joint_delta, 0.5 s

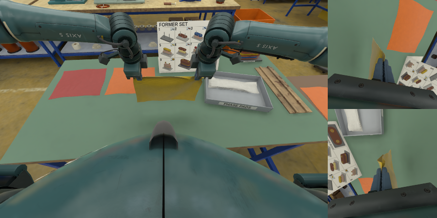R joints 91 39 -92 107 -106 82 -21, 501 -137 1078, 31 0 -95, -95 -1 -31, 2. L joints 104 31 -108 104 -98 71 -15, 501 101 1077, 31 0 -95, 95 0 31, 2. Torso joints 502. Base. Head 0 55. Camera 101 1 1419, 57 0 -82, 0 -100 0

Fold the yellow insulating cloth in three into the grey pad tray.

R500501500501500500500501 L500499500500500501501501 B522435479 E500500
